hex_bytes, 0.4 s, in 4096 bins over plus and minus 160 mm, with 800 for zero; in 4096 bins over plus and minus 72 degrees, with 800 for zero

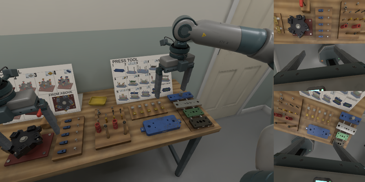R 153 346 450, 0 100 0, 92 0 39, 128. L -340 375 238, 0 100 0, 92 0 40, 128. Base. Camera 1421, 0 61 79, 100 0 0

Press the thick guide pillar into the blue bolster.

7F28107FF8008008000007F28107F78008008000008758B57F2
